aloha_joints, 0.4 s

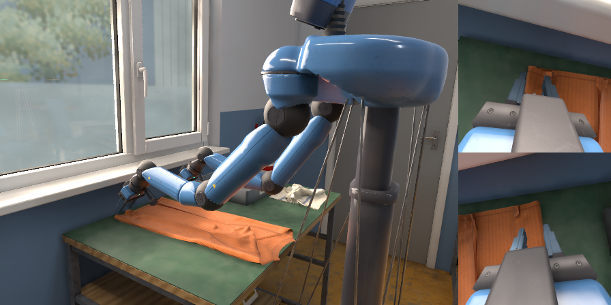R joints -5 26 85 -1 -72 5, 720 -159 81, 63 4 -77, 2 -100 -4, 36. L joints -9 37 63 -3 -60 8, 782 110 67, 64 -6 -77, -5 -100 3, 36. Torso joints 622. Base. Camera -190 987 546, 48 -86 -20, -87 -49 2
[-0.165, 0.645, 1.104, -0.057, -1.055, 0.139, 0.39, -0.094, 0.448, 1.489, -0.016, -1.248, 0.087, 0.39, 0.622, 0.000, 0.000, 0.000]

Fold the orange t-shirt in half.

[-0.165, 0.644, 1.106, -0.057, -1.056, 0.139, 0.39, -0.090, 0.571, 1.237, -0.019, -1.108, 0.085, 0.39, 0.622, 0.000, 0.000, 0.000]
